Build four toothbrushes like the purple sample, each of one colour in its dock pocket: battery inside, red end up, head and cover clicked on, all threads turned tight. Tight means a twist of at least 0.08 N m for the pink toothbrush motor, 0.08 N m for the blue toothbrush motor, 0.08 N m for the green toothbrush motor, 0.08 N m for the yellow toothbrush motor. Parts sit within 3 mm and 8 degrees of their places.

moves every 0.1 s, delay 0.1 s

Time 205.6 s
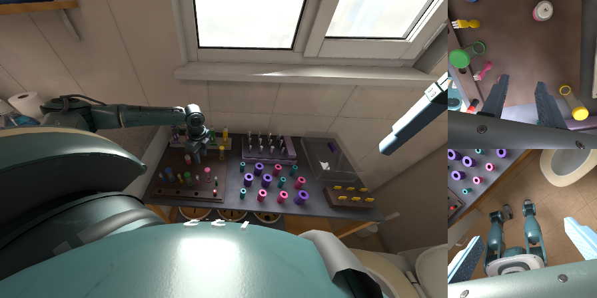C547 R563537276499600500585501447110e611495219 L474626351500600500550500587036e406553326 E532547

L524501451500511500500e512506507
L523501451499511500500
L520503458499510500500
L514511470499509500500
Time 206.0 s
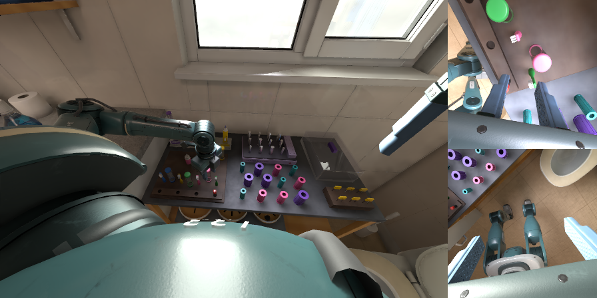C547 R563537276499600500585501447110e611495219 L484626330500600500563500578036e411556328 E532547

L508513482500507500500
L504508493
hold
hold
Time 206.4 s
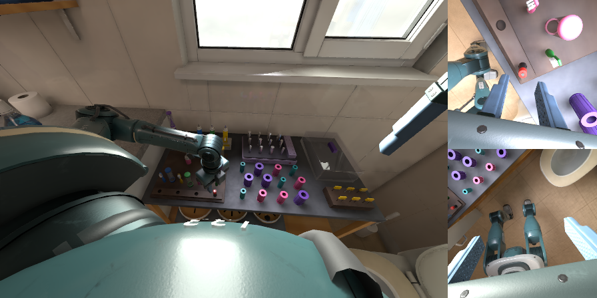C547 R563537276499600500585501447110e611495219 L488630321500600500570500571036e415561330 E532547

hold
hold
L499500500
L499501500
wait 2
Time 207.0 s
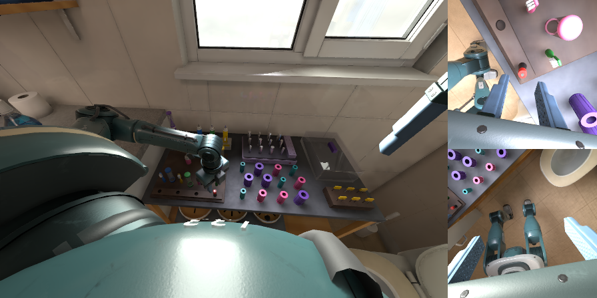C547 R563537276499600500585501447110e611495219 L488630321500600500570500571036e415561330 E532547

hold
L499512500500500500489
L499523501
L499525501
